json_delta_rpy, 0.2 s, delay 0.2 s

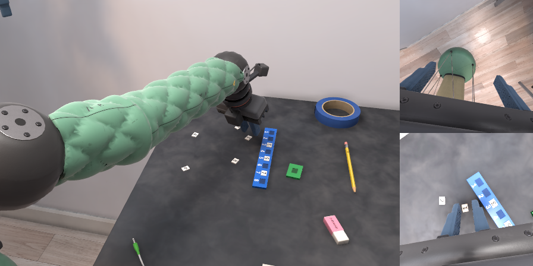R 835 -488 793, 43 9 -90, 31 -95 6, 22. L 443 -35 1064, 0 0 -100, 0 -100 0, 110. Camera 254 -1097 1390, 47 66 -59, 81 -59 -2

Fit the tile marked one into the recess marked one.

{"right": {"position": {"x": -0.2, "y": -0.2, "z": 0.0}, "rotation": {"roll": -0.1, "pitch": -0.2, "yaw": 0.2}}, "left": {"position": {"x": 0.5, "y": -0.2, "z": -0.3}}}
